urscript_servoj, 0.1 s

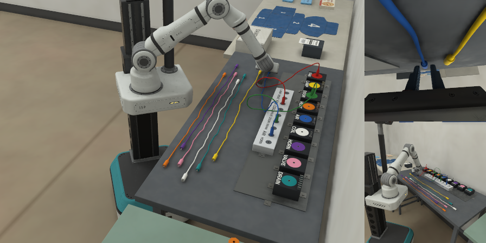R joints -78 49 96 88 47 45, 35 674 23, -64 51 -58, -63 -78 1, 21. Torso joints 479. Base. Camera 1651 -252 994, -78 21 -59, 26 96 0
servoj([-1.3655, 0.8565, 1.6693, 1.5310, 0.8150, 0.7929])
rq_move(206)
set_torso([0.479])
set_base([0.000, 0.000, 0.0000])

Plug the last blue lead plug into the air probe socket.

servoj([-1.3696, 0.8707, 1.6619, 1.5432, 0.8120, 0.7816])
set_base([0.000, 0.000, -0.0002])
